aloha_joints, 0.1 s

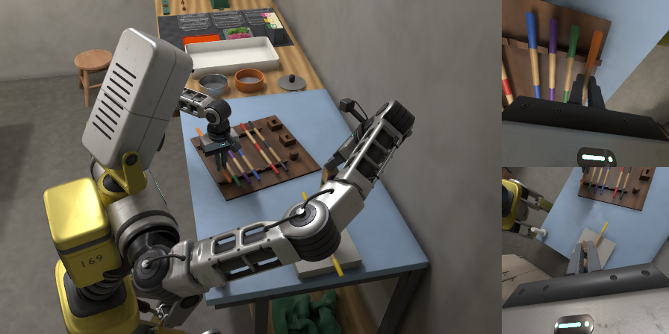R joints 119 27 -105 56 145 -101 -82, 496 -130 318, -24 49 -84, 89 45 1, 8. L joints 82 63 -85 123 86 -91 -32, 364 240 63, 0 0 -100, -100 3 0, 10. Torso joints 299. Base. Camera -23 -724 1005, 34 66 -68, 89 -45 0
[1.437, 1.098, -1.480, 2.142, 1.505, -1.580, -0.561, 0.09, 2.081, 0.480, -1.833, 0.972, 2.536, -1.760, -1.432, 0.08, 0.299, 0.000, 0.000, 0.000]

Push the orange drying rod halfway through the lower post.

[1.486, 1.096, -1.495, 2.143, 1.540, -1.594, -0.557, 0.00, 2.072, 0.480, -1.841, 0.981, 2.527, -1.752, -1.434, 0.00, 0.299, 0.000, 0.000, 0.000]
